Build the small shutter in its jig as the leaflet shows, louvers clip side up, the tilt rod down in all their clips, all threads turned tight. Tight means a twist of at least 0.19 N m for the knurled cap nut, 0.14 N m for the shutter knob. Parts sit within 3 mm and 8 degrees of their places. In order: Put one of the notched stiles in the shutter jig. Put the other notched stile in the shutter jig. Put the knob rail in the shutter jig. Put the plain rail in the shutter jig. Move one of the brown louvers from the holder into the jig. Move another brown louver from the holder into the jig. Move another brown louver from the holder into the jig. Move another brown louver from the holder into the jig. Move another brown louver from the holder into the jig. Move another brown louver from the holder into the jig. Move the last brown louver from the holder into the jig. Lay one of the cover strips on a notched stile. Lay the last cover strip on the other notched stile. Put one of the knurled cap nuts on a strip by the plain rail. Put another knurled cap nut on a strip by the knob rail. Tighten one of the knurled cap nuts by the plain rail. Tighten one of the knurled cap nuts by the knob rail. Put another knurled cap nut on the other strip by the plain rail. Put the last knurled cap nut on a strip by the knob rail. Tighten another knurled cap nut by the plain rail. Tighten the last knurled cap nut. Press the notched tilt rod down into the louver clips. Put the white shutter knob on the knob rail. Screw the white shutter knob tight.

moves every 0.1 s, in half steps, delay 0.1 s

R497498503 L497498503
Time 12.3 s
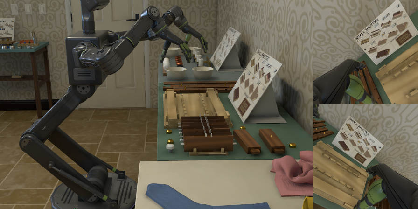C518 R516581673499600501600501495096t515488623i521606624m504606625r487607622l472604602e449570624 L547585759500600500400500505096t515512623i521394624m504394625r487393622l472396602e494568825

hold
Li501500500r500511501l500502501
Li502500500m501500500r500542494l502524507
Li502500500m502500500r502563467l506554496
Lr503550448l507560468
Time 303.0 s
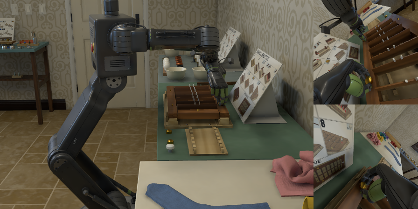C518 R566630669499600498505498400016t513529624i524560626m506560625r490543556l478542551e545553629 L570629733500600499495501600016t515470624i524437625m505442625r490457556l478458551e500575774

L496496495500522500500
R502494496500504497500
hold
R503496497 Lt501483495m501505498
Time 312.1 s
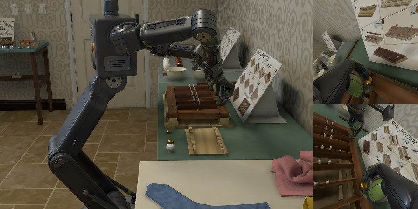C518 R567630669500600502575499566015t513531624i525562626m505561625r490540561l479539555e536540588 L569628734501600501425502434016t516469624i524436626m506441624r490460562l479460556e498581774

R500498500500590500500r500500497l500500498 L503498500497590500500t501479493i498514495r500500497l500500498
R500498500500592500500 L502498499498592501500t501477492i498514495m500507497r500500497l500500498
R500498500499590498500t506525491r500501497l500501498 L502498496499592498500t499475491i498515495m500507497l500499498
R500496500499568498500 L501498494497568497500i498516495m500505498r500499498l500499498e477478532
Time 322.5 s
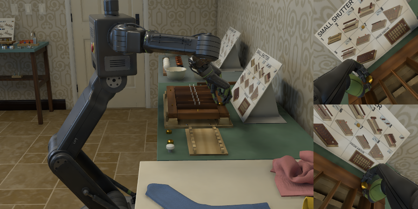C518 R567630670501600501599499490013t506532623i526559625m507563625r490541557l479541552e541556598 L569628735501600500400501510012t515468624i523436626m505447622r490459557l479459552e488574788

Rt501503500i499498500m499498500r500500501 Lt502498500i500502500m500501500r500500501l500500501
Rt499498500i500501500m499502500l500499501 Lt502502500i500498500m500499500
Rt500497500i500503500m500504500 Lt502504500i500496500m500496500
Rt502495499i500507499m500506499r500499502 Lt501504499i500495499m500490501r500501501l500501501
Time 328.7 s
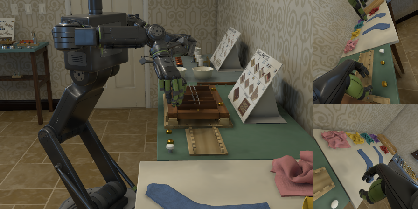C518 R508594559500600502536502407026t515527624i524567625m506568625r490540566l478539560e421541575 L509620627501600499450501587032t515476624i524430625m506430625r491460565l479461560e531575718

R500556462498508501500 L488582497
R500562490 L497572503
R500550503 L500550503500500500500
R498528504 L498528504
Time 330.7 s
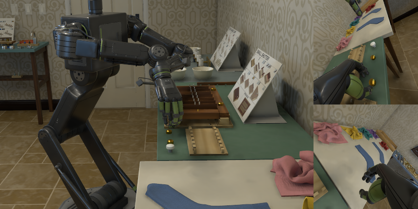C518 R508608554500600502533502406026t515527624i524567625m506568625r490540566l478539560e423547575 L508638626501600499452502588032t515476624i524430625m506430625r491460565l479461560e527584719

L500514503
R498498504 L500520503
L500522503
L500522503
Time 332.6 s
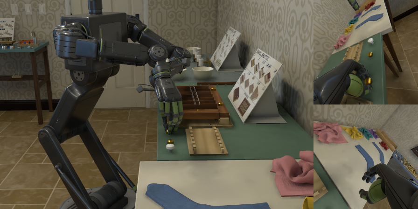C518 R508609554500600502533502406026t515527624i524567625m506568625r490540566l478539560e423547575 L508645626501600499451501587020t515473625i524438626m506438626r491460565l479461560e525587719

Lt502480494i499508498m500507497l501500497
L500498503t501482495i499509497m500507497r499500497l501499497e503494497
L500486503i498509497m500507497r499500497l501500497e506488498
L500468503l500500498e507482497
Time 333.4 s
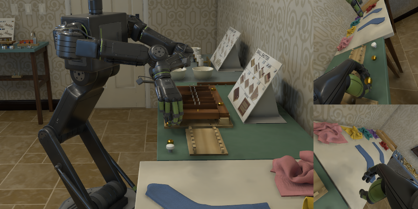C518 R508609554500600502533502406026t515527624i524567625m506568625r490540566l478539560e423547575 L508634626501600499451502587018t515470624i524437625m506438625r490459559l479461553e528581718

L503396529500514500500r500499498e529440520
L507408551500528500500t502485496i498508498m500506498l500499499e533448551
L510436577501544502500t502483495i498509497m499507497r500499499e534460583
L512464595501554502500m499508497r500499499l500499499e529470610
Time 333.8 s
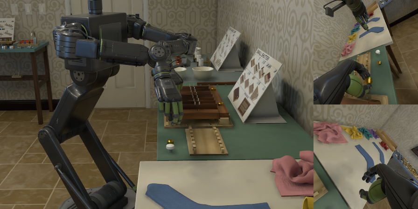C518 R508609554500600502533502406026t515527624i524567625m506568625r490540566l478539560e423547575 L509610633501600498465502594018t515470624i524437626m506438625r490458556l478459551e536568729

L514484607501558502500i499510497e519478623
L515494608501562502500m500507497
L514500607503562500500
L513500605503560500500
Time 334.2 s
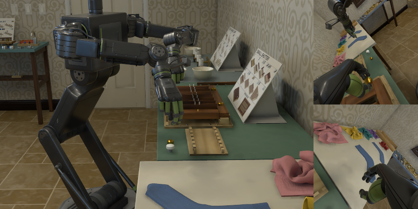C518 R508608554500600502533502406026t515527624i524567625m506568625r490540566l478539560e423547575 L511607654501600499503501600017t515470624i524438625m505439625r490457556l478458551e538564749

L512498595501554502500
L511500581500548503500
L506502559501534502500
L504500537503522500500
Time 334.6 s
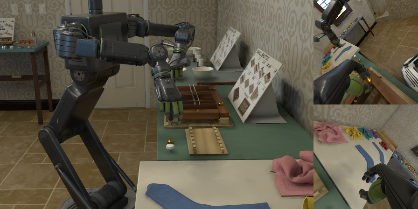C518 R508608554500600502533502406026t515527624i524567625m506568625r490540566l478539560e423547575 L514607675501600500545500589017t515470624i524438625m506439625r490457556l478458551e534562771

L501500517
L499500506500502500500
hold
hold
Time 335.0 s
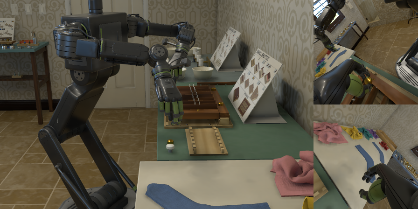C518 R508609554500600502533502406026t515527624i524567625m506568625r490540566l478539560e423547575 L515608679501600500551499586017t515470624i524438625m506439625r490457556l478458551e534562772

hold
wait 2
L497498500
hold
L498498501
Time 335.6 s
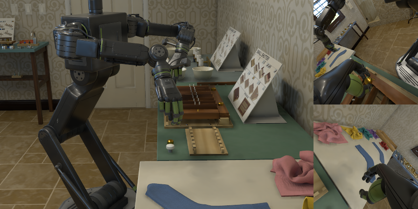C518 R508608554500600502533502406026t515527624i524567625m506568625r490540566l478539560e423547575 L514608678501600500551499586017t515470624i524438625m506439625r490457556l478458551e534562772

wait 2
R498498517t500497500i500503500m500503500
R498498532
R498496555499500498500
R498496574e517490505
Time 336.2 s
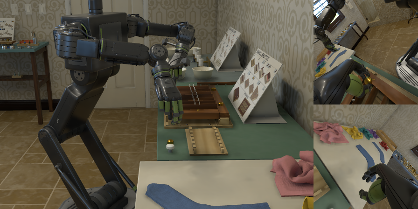C518 R508608559500600501533501406031t515524624i524570625m506570625r490540566l478539560e423547575 L514608678501600500551499586017t515470624i524438625m506439625r490457556l478458551e534562772

R499498591
R498498599498500501500
R499502604
R499510601498500501500
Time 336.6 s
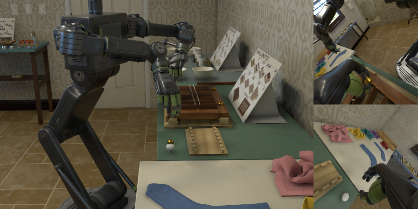C518 R508608579501600500533500406031t515524624i524570625m506571625r490540566l478539560e428546577 L514608678501600500551499586017t515470624i524438625m506439625r490457556l478458551e534562772

R497530592
R497554579500500500500
R497576551
R497588525
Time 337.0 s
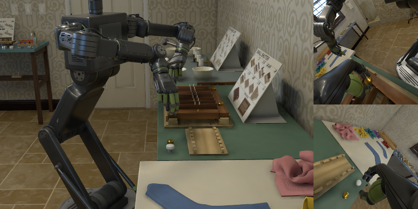C518 R507615596501600499533499406031t515524624i524570625m506571625r490540566l478539560e436549579 L515608679501600500551499586017t515470624i524438625m506439625r490457556l478458551e534562772

R498586510500500500500
R497574503 Lt500483495i498510497m500506498
R498552501
R498532501
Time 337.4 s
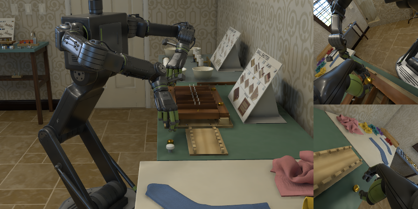C518 R507635600500600499532499405032t515524624i524570625m506571625r490540566l478539560e440560582 L515608678501600500551499586017t515470624i524438625m506439625r490457556l478458551e534562772

R500512500
hold
hold
Lt503486496i498509497m500506498
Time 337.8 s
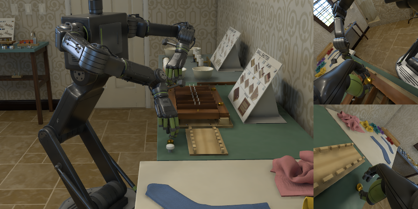C518 R507638600500600499533499405032t515524624i524570625m506571625r490540566l478539560e440561582 L514608679501600500551499586017t514470624i524438625m506438625r490457556l478458551e534562772

Lt503489497i498508497m501505498
R497498500
R496498498 Lt501488497
Lm500504498
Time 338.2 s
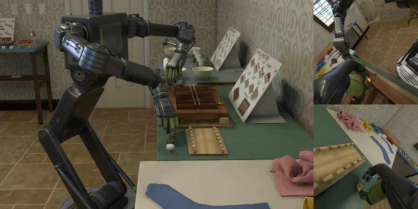C518 R507638600500600499533499405032t515524624i524570625m506571625r490540566l478539560e440561582 L515608679501600500551499586018t515471625i524438625m507439625r490457556l478458551e534562772

hold
hold
Lt501486496m499505498
Lt502485496
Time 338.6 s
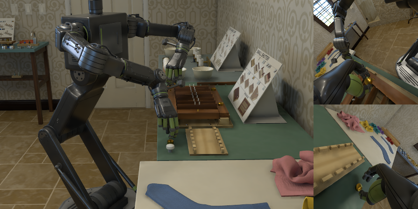C518 R507638600500600499533499405032t515524624i524570625m506571625r490540566l478539560e440561582 L515608679501600500551499586018t515471625i524438625m507439625r490457556l478458551e534562772

hold
Li498509497
hold
Lt501485496m500506498
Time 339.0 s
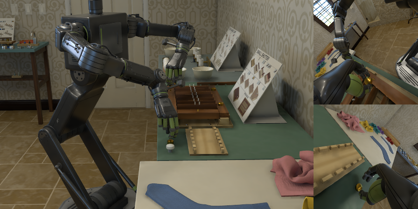C518 R507638600500600499533499405032t515524624i524570625m506571625r490540566l478539560e440561582 L515608679501600500551499586018t515471624i524438625m506439625r490457556l478458551e534562772

Lt501484495
hold
Lt501483495
Li499510497
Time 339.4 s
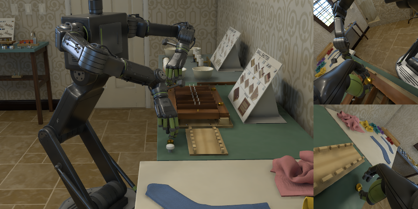C518 R507638600500600499533499405032t515524624i524570625m506571625r490540566l478539560e440561582 L515608679501600500551499586018t515470624i523438625m506439625r490457556l478458551e534562772

Lm500507497
hold
hold
R498502501
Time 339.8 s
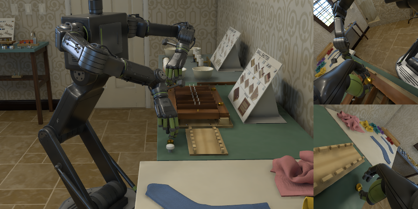C518 R507638600500600499533499405032t515524624i524570625m506571625r490540566l478539560e440561582 L515608679501600500551499586017t515470624i524438625m506439625r490457556l478458551e534562772

R498508504502500499500
R498514504
R498520501
R498524501
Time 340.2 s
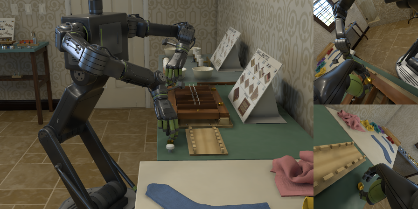C518 R507642600501600500533500405032t515524624i524570625m506571625r490540566l478539560e440563583 L514608679501600500551499586017t515470624i524438625m506439625r490457556l478458551e534562772

R497522500
R497516500
R500508500
R500504500
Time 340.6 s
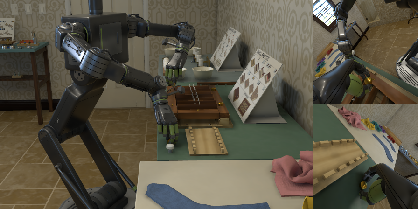C518 R507646600501600500533500405032t515524624i524570625m506571625r490540566l478539560e441565583 L515608679501600500551499586017t515470624i524438625m506439625r490457556l478458551e534562772

hold
hold
Rt501504500i500496500m500495500
R497498500
Ri500496500m500495500
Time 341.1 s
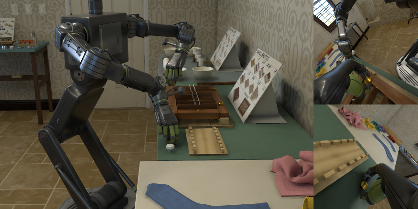C518 R507646600501600500533500405026t515526624i524567625m506567625r490540566l478539560e441565583 L514608679501600500551499586017t515470624i524438625m506439625r490457556l478458551e534562772

Rt500503500i500496500m500495500
Rt500503500i500496500m500495500
Ri500496500m500495500
Rt500499500i500496500m500501500
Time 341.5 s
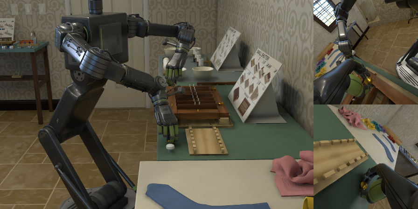C518 R507646600501600500533500405020t515527624i524563625m506562626r490540566l478539560e441565583 L515608679501600500551499586017t515470624i524438625m506439625r490457556l478458551e534562772

Rt500502500i500499500m500498499
Rt501509498i499497499m500495498r500501498l501500498 Lt503483495i497511496
Rt501516496i499495498m500492497r500500497
R498492501t501516496i499494498l501500497
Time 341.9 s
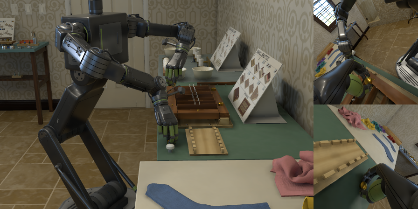C518 R507646600501600500533500405018t515528624i523562625m507561625r491540565l479539558e441565583 L514608679501600500551499586017t516471624i523438625m506439625r490457556l478458551e534562772

R498478501t501516496i499493498m499492497r500500497
R498456501r500500497l500500498
R497434500r500500497l500500498 Lt500483495i499510497m500505498
R497414500i499492498r499500497l500500498
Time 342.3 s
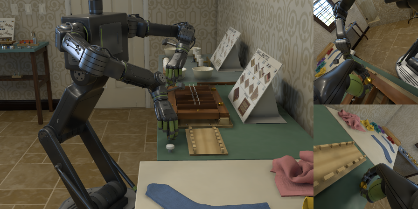C518 R507637600501600500533500405017t516530624i524562625m506561625r491540561l479540555e440561582 L515608678501600500551499586017t517471625i523438625m506439625r490457556l478458551e534562772

R498402501t500516495r499500497l500501498
R497404500
R498412501r500501498l500501498
R498432501501500502500
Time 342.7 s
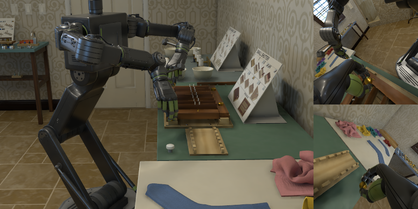C518 R507619600501600500533500406017t515530624i524562625m506561625r490540559l478540553e438553580 L514608679501600500551499586017t516470624i524438625m506439625r490457556l478458551e534562772

R499456498504500502500
R499476498r500501499l500501499
R498488501
hold
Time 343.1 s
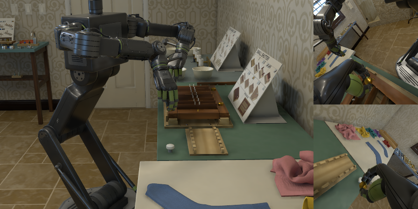C518 R507611600500600502533502406017t515530624i524562625m506561625r490541557l478542552e436548579 L515608678501600500551499586017t516470624i524438625m506439625r490457556l478458551e534562772

R498498501r500501499l500500499 Lt499483495
hold
hold
hold
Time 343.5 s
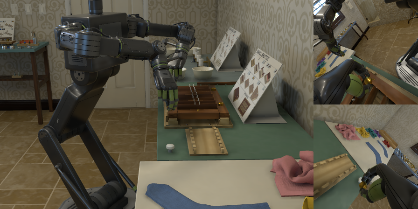C518 R507611600500600502533502406017t515530624i524562625m506561625r490542556l478542551e436548579 L515608679501600500551499586017t514470624i524438625m506438625r490457556l478458551e534562772

R497500500
Lt503484495m500507497
hold
hold
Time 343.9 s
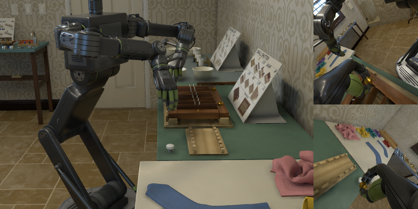C518 R507611600500600502533502406017t515530624i524562625m506561625r490542556l478542551e436548579 L514608678501600500551499586017t514470624i524438625m506438625r490457556l478458551e534562772

B500504504
B499514517
B497528534
B495541549
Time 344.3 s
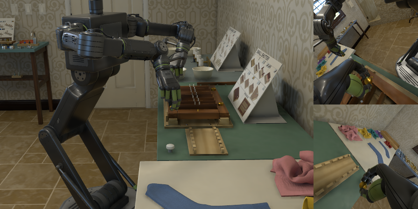C518 R514612608500600503538502407017t515530624i524562625m506562625r490542556l478542551e445548586 L518607687501600501547498588017t515470624i524438625m506439625r490457556l478458551e533562783

B493548558
B493549558
B495543551
B496533540
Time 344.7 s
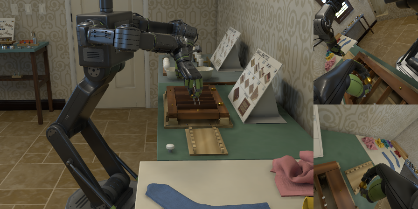C518 R538611648500600501553501415017t515530624i524562625m506561625r490542556l478542551e473548610 L528608726501600500531500595017t515470624i524438625m506439625r490457556l478458551e525562820

B497518523
hold
hold
hold
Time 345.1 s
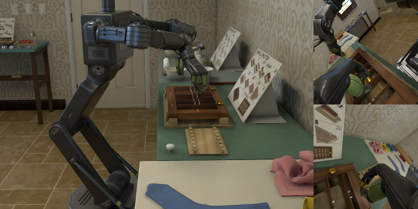C518 R541611654500600502556502417017t515530624i524562625m506561625r490542556l478542551e477548616 L528607732501600501527499596017t515470624i524438625m506439625r490457556l478458550e523562827

hold
hold
hold
hold
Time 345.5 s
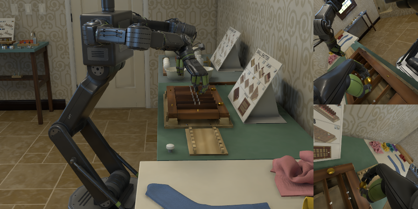C518 R541611655500600502556501417017t515530624i524562625m506561625r490542556l478542551e478548617 L528608733501600500527499596017t515470624i524438625m506439625r490457556l478458550e523562828

hold
Rt499515495i498491497r499501500
hold
R493498503500504500500 L494498502500498500500
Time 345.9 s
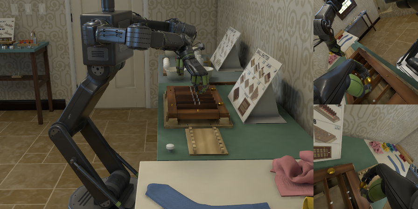C518 R541611655500600502556502417017t514529624i523562625m506561625r490543556l478542551e478548617 L528608733501600501527499596017t515470624i524438625m506439625r490457556l478458550e523562828

R483498508500512500500 L484498503500492500500
R468496518499522498500 L471500503500484500500
R453496528499536498500 L457506504497474500500
R438498534500548500500e530488527 L450520504497468500500
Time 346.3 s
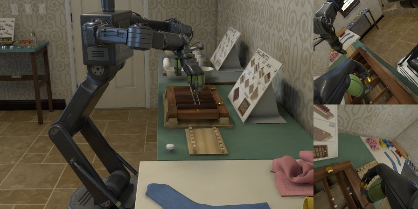C518 R535611658501600501541501409017t514529624i523561625m506561625r489543556l478542551e481549619 L522609733501600500515500599017t515470624i524438625m506439625r490457556l478458550e520562831

R427500540498554501500e537468537 L453540505497470500500
R424504543498560501500e542462549 L463554504498478501500
R424516543498562501500e540466550 L478556502498490501500
R431534535497554503500t502516495i499492497e536478548 L490550500500496500500
